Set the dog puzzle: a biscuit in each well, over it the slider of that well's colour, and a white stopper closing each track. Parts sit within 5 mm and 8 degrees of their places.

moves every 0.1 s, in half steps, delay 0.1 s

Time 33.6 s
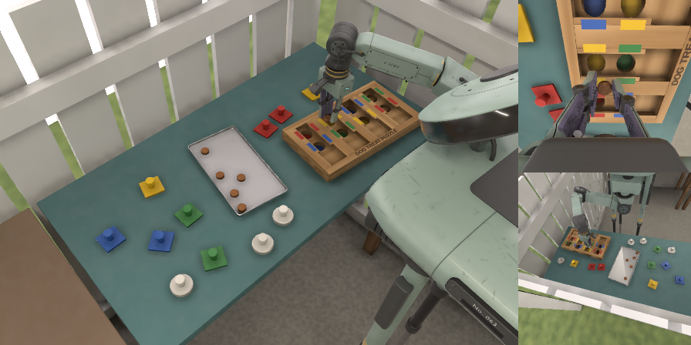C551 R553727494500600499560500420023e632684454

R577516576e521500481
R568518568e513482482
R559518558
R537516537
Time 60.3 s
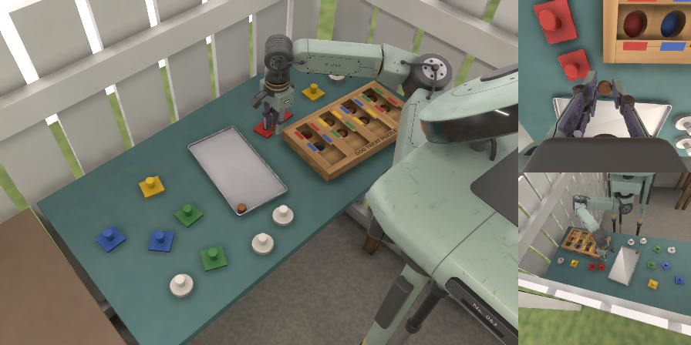C551 R513728480499600501560501420023e600677469

R596510516
R581516516
R561520512
R536520507
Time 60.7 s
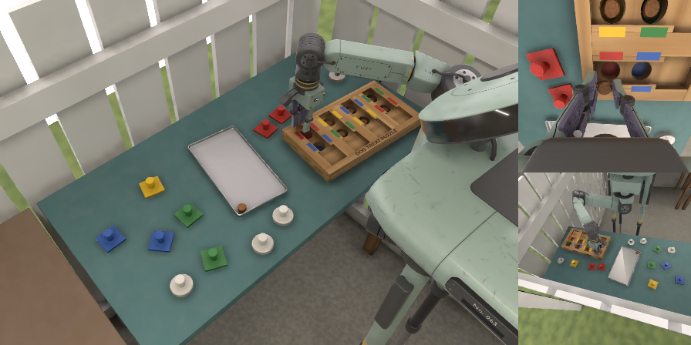C551 R533731484499600501560501420023e620681462

R517516504
hold
R500504500
hold
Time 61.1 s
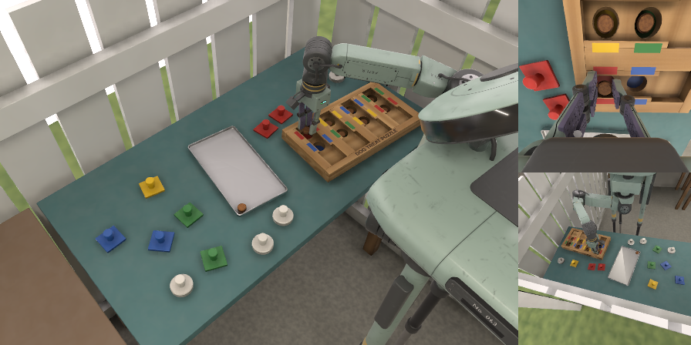C551 R535733484500600500560500420023e622682461

hold
R500500500500500500509
hold
hold
hold
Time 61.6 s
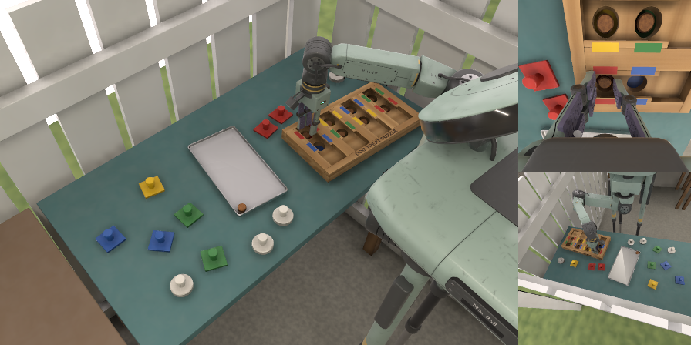C551 R535733484500600500560500420032e622682461

R498498496
R489490482
R474482465
R455480438
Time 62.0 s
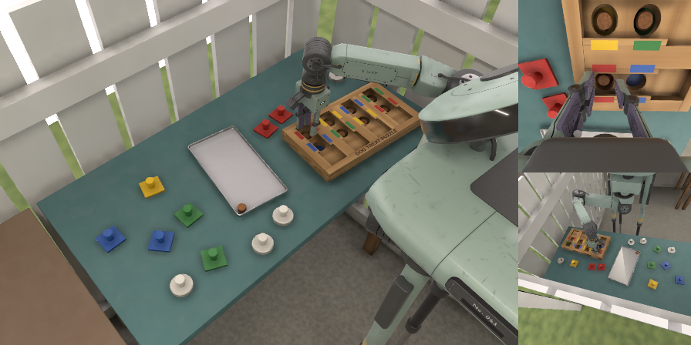C551 R533732482500600500560500420032e620681461

R439482417
R433488406
R433496406
R433502406
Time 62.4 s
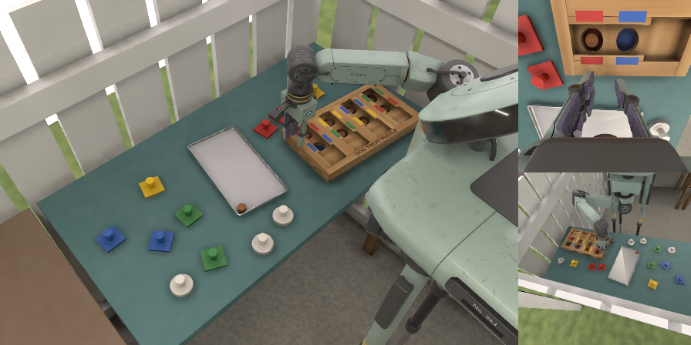C551 R521729465500600501560501420032e609675465

R433506406e420504529
R433510406e412512530
R433514406
R433516409499502502500e401502518
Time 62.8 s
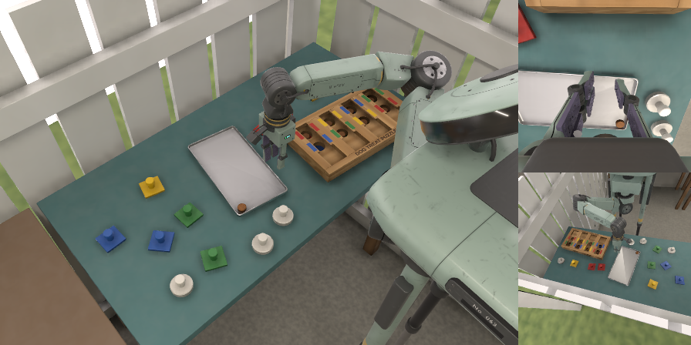C551 R509730448500600501560500420032e596675469

R433516406e388518518
R441516418
R450514432
R465510452
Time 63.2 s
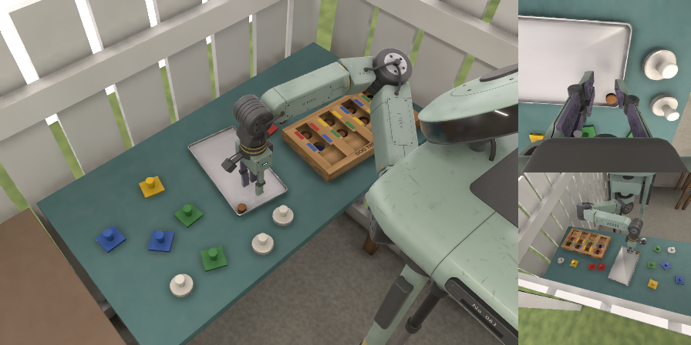C551 R494733427501600501559500419032e570675472

R478508471
R490504487
hold
hold
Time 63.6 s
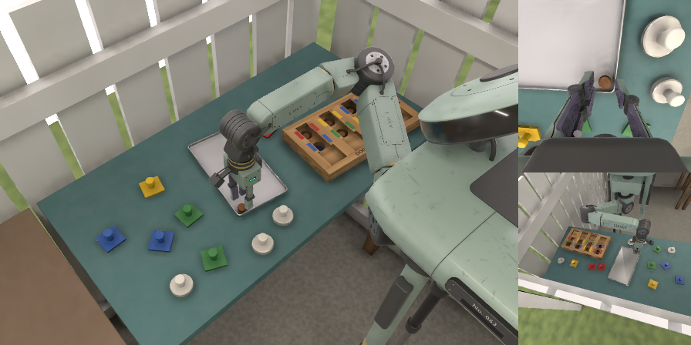C551 R490735421500600501559500419032e565674471

hold
R490512515
R481524526
R486526520
